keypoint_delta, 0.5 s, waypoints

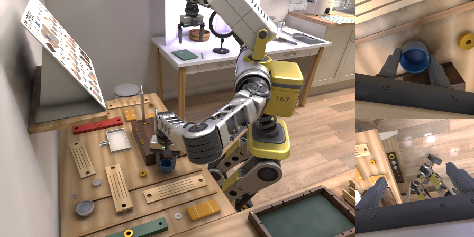R 75 408 1342, 0 100 0, 91 0 42, 110. L -33 710 729, 0 100 0, -99 0 14, 49. Base. Camera 1539, 1 56 83, 100 -2 0

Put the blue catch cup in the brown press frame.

R500500500 L524455507506501489492501510 B500500500
